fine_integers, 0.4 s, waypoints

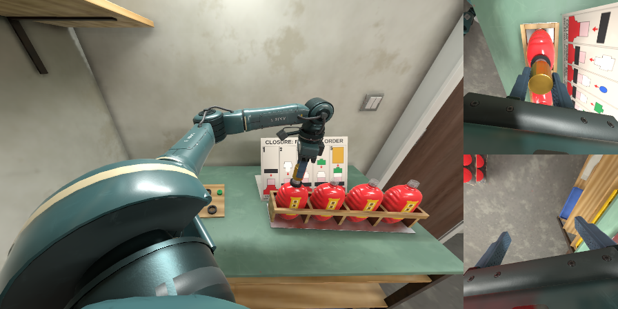R 377 -299 343, 0 0 -100, 0 100 0, 110. L 512 293 254, 0 0 -100, 79 61 0, 35. Base. Head 56 32. Camera 79 74 589, 47 70 -54, 83 -56 0
37710,-29850,34344,30,31408,-10,11000,51188,29264,25404,13818,28208,18,3480,0,0,0,9767,5664

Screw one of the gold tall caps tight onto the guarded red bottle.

37707,-29853,34345,29,31408,-10,11000,51174,29261,24460,13816,28207,28,3028,5,-5,0,9760,5665
